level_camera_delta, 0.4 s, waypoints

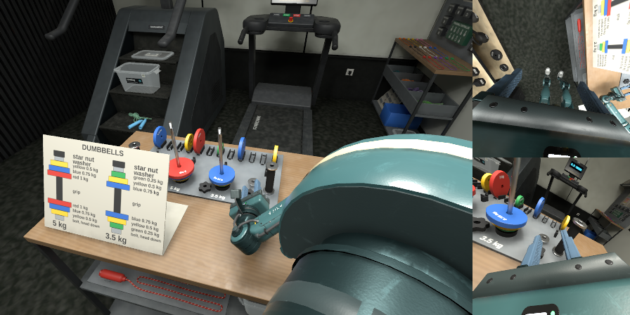R 49 549 528, 12 14 98, 79 -62 -1, 38. L -508 160 120, 0 100 0, 66 0 75, 110. Base. Head -49 39. Camera 656, 0 63 78, 100 0 0

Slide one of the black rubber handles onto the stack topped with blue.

R545498517493522554500 L500500500 B500500500
